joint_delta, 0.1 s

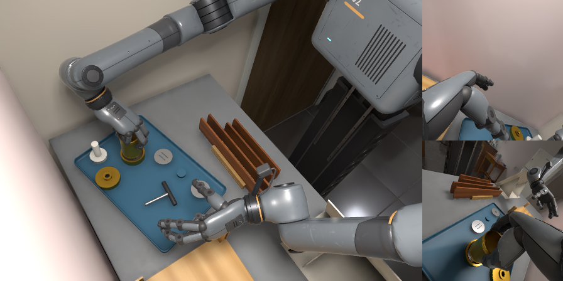R joints 55 25 -33 44 83 -100 -106, 610 -187 104, 0 0 -100, -57 82 0, 48, tips 16 14 124, 26 78 125, 6 78 125, -14 43 56. L joints 91 55 -139 106 -39 -56 -127, 586 86 197, 47 -80 -37, -86 -51 1, 96, tips 17 13 122, 29 -106 123, 6 -107 125, -13 -40 67. Torso joints 746. Base. Camera 723 312 832, -35 -45 -82, -87 47 12

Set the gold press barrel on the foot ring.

R498498499498498504497485t502527494i499487498m500485496r500500500 L500501500501499499500500t500500500r500500500 B500500500
